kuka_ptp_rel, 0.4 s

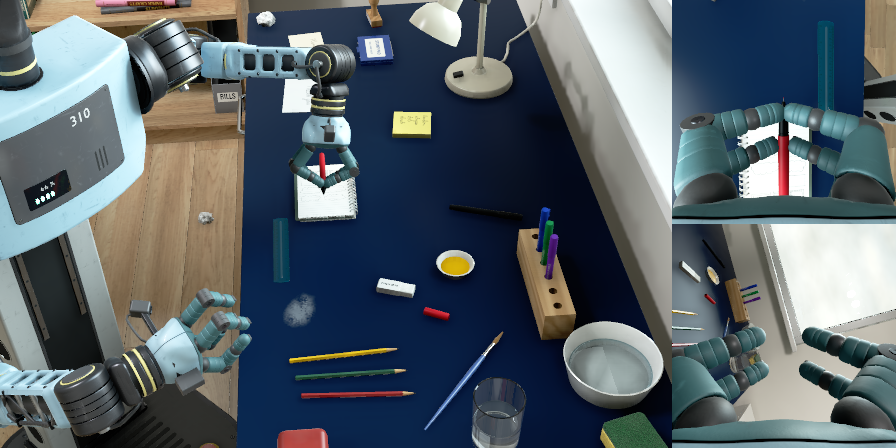R joints 11 5 -8 111 87 -67 -42, 479 2 246, 25 97 5, 25 -12 96, 28, tips 19 -22 109, 19 22 109, -19 22 109, -19 -22 109. L joints -53 30 59 131 -93 94 -145, 237 399 75, 24 -41 -88, -72 -68 12, 0, tips 19 7 108, 19 -7 108, -19 -12 110, -19 11 110. Torso joints 615. Camera 1162 -536 1150, -52 54 -66, 74 67 -4

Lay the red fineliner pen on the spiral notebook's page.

R: PTP_REL {A1 0.15, A2 0.22, A3 0.30, A4 0.10, A5 0.25, A6 -0.22, A7 0.23}
L: PTP_REL {A1 1.32, A2 -4.16, A3 1.74, A4 -0.78, A5 -2.76, A6 2.26, A7 -7.10}
SET_torso({t1 -0.8})
